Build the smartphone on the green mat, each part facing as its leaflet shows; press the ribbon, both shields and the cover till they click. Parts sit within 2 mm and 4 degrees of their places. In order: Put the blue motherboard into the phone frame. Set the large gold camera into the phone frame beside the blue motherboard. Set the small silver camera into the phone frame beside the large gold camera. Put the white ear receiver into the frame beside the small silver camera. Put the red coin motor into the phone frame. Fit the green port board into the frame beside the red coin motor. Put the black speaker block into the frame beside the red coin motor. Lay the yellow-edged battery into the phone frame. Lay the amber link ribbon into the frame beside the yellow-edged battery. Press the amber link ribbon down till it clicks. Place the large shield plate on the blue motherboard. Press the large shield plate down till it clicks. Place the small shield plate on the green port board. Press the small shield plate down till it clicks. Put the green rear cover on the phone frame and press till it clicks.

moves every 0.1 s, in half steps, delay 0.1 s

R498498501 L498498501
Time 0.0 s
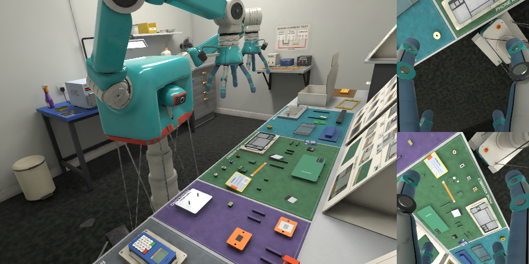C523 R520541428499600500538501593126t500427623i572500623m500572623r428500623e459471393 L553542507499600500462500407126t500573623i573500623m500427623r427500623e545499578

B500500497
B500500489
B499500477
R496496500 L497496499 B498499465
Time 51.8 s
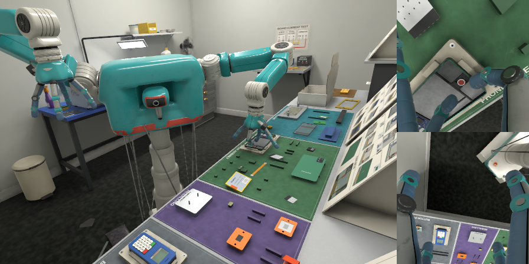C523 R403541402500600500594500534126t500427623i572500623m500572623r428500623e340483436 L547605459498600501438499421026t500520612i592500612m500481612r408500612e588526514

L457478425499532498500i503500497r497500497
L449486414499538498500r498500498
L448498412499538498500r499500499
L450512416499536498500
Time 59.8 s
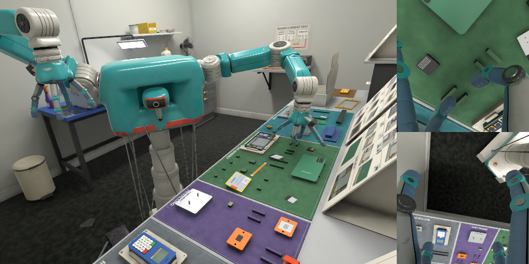C523 R403541402500600500594500534126t500427623i572500623m500572623r428500623e339483437 L591604454497600501433499425030t500521611i593500611m500479611r404500608e589526522

L537508493
L515504499499500498500
Li502500498
L500498500499500498500
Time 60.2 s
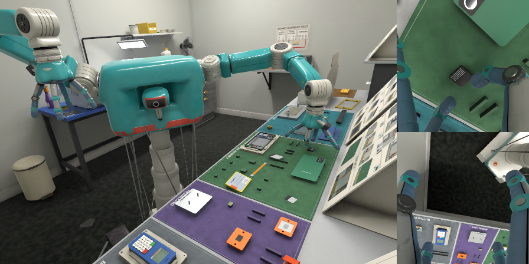C523 R403541402500600500594500534126t500427623i572500623m500572623r428500623e339483437 L601607452500600500432500427030t500521611i592500612m500479611r404500608e589528519

Li502500498
L498500501i505500496
L500516500500502500500
L502532499
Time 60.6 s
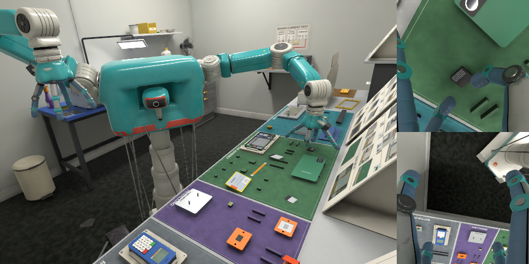C523 R403541402500600500594500534126t500427623i572500623m500572623r428500623e339483436 L601607452500600500432500427030t500521611i592500613m500479611r404500608e589528519

L502528499500502500500
L500516500
hold
hold
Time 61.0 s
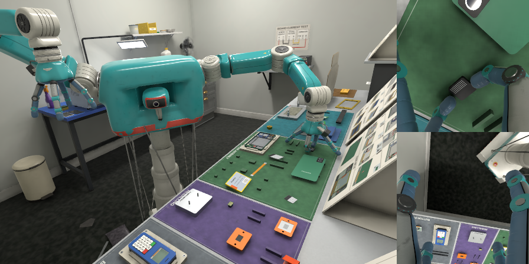C523 R403541402500600500594500534126t500427623i572500623m500572623r428500623e340483436 L601613452500600500431500428030t500521611i596500609m500479611r404500608e589531518

L501498502
hold
Lt500496500m500504500
Lt500495500m500505500
hold
Lt500496500m500505500
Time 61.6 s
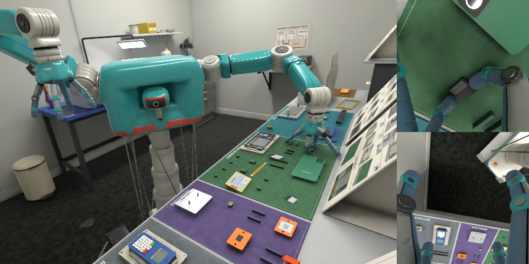C523 R403541402500600500594500534126t500427623i572500623m500572623r428500623e339483436 L601613452500600500431500428024t500518611i596500609m500481611r404500608e589531518

Lt500500499m500502499r500500501
Lt500499499i498500501m500503498r502500502
Lt500499498i497500503r504500503
L498496501t500498499i497500503m500504498r505500504
L498490501i498500501r505500504
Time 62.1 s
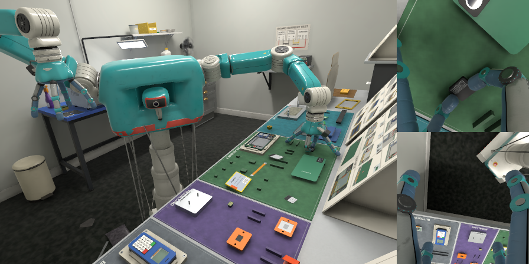C523 R403541402500600500594500534126t500427623i572500623m500572623r428500623e339483436 L601613452500600500431500428021t500517611i593500611m500483611r406500610e589531518

L500472500
L498458501500502500500m500503499r504500503
L486466503500512500500
L471478504500526500500
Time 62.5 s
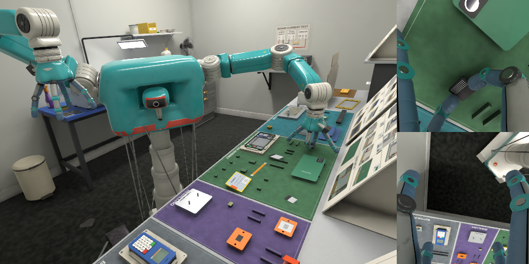C523 R403541402500600500594500534126t500427623i572500623m500572623r428500623e340483436 L601608452500600500431500428021t500518611i588500615m500483611r410500614e589529519

L444478505500548500500i503500498r502500501
L419474510500570500500
L405478513500580500500
L402486512502582499500
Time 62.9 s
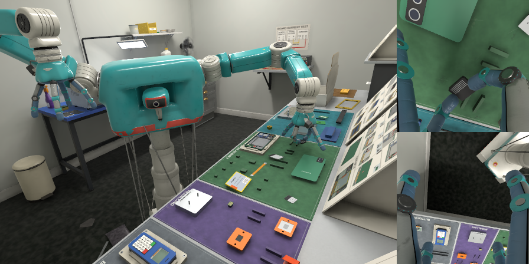C523 R403541402500600500594500534126t500427623i572500623m500572623r428500623e340483436 L589603453500600500410500457021t500517611i589500615m500483611r413500616e589526522

L403494509502580499500e499490494
L403502509500580500500
L404512511501580502500
L408518511501576502500
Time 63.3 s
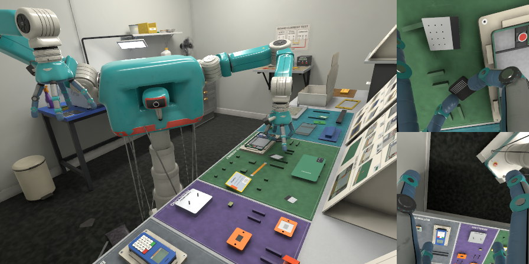C523 R403541402500600500594500534126t500427623i572500623m500572623r428500623e340483436 L568602455501600500402501518021t500517611i590500614m500483611r414500616e589525521

L434516508500558500500
L459510504500536500500
L481504503501516502500
L495500503
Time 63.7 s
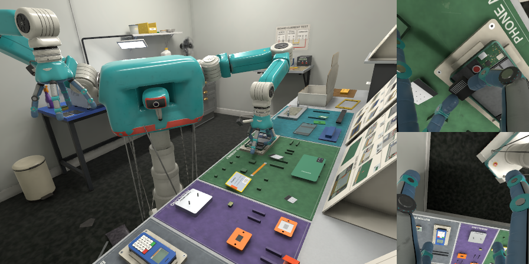C523 R403541402500600500594500534126t500427623i572500623m500572623r428500623e340483437 L552606457500600500419500559021t500517611i590500614m500483611r414500616e588528515

hold
hold
L500504500497500495500
L502512499496500493500
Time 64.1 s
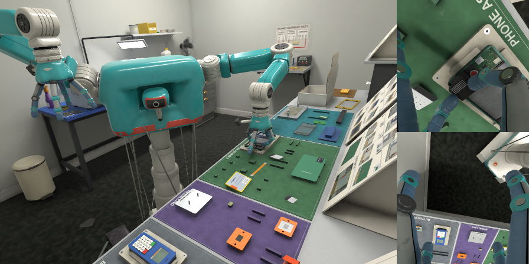C523 R403541402500600500594500534126t500427623i572500623m500572623r428500623e340483437 L552606457500600500420500560021t500517611i590500614m500483611r414500616e588528515

L501512502497500495500
L501508502
hold
L498500501
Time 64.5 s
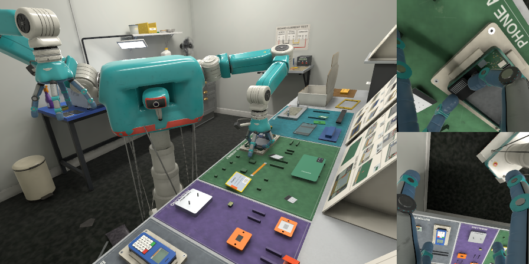C523 R403541402500600500594500534126t500427623i572500623m500572623r428500623e339483437 L552609457504600498420504560021t500517611i590500614m500483611r414500616e588529514

hold
hold
hold
L501498502
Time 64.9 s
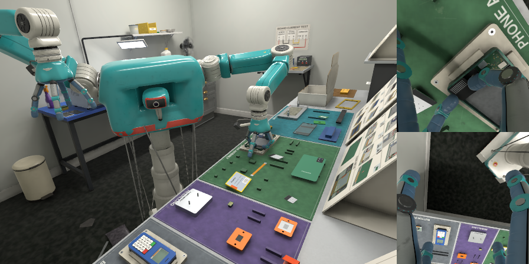C523 R403541402500600500594500534126t500427623i572500623m500572623r428500623e339483437 L552609457504600498420504560021t500517611i590500614m500483611r414500616e588529514

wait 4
L499498503
hold
L501498502
hold
Lt500499500m500501500
L499496503t500501500m500499500
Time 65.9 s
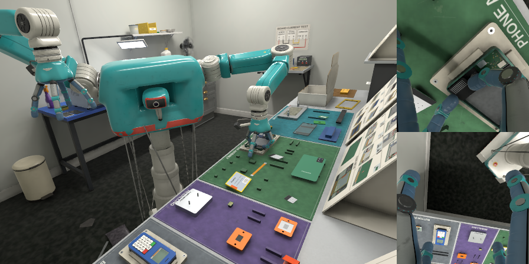C523 R403541402500600500594500534126t500427623i572500623m500572623r428500623e339483437 L552609457504600498420504560021t500517611i590500614m500483611r414500616e588529514

L499494503t500503500m500498500
L500492500t500504500m500496500
L500484500t500511501i503500498m500488500r495500497
L499476498t500514504i504500496m500482506r494500496
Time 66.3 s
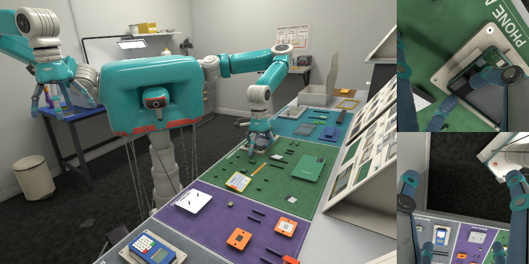C523 R403541402500600500594500534126t500427623i572500623m500572623r428500623e339483437 L552608457504600498420504560027t500521611i590500614m500480611r413500616e588529514

L493478490501500502500t500514506r493500495
L485482476502500504500r495500496
L471478450503500505500r496500497
L459474429505500509500
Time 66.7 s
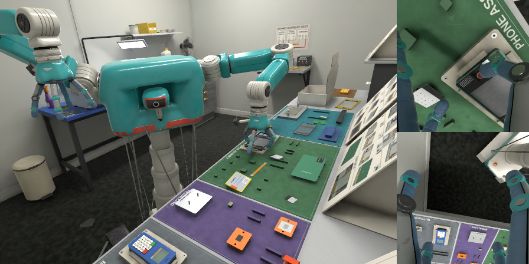C523 R403541402500600500594500534126t500427623i572500623m500572623r428500623e340483437 L550604453502600499420502560058t500536617i591500613m500464617r406500610e588528512

L452474419507500510500e473506412
L451480417507498510500r500500499e468508411
Re500500500 L453488416505498509500e461512414
L453496416505500509500r499500499
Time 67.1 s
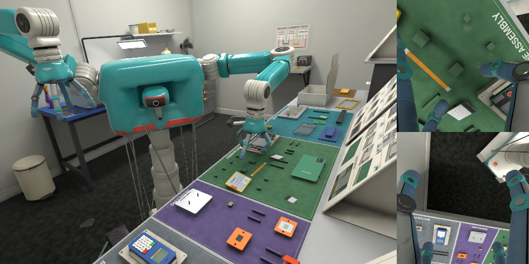C523 R403541402500600500594500534126t500427623i572500623m500572623r428500623e339482436 L540599435495600504420493559059t500536617i591500613m500464617r405500610e582530494

L451502417507500510500r497500497
L451506417506500511500r497500497
L452516419505500509500r497500497
L456518422504498507500
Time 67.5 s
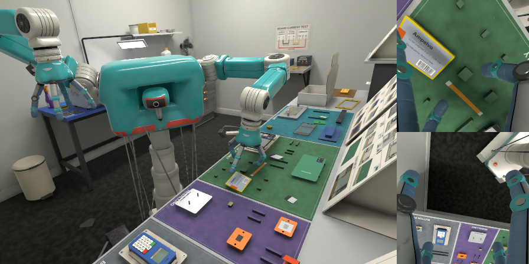C523 R403541402500600500594500534126t500427623i572500623m500572623r428500623e339483437 L529601416487599510421484559059t500536617i591500613m500464617r406500611e571535476

L467514443504498507500
L480510467
L492504486
hold
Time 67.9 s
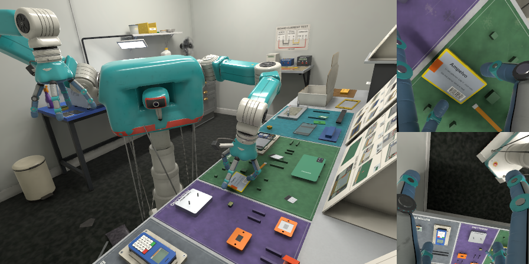C523 R403541402500600500594500534126t500427623i572500623m500572623r428500623e339483437 L522605405483598512421480558059t500536617i591500613m500464617r406500611e560540465

hold
L499498503500500500500
L501498502
L502502499501498502500
L504508495
